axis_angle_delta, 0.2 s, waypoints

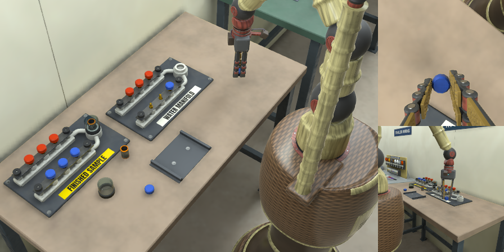R 466 -129 983, 0 -1 -100, -69 72 0, 30. Base. Camera -358 1042 2297, 44 -48 -76, -74 -67 0

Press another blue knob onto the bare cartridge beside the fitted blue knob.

position: 2.6 4.9 0.8; rotation: 0.49 -0.07 0.87 1.8; gripper: 0.0
base: 0.0 0.0 0.0
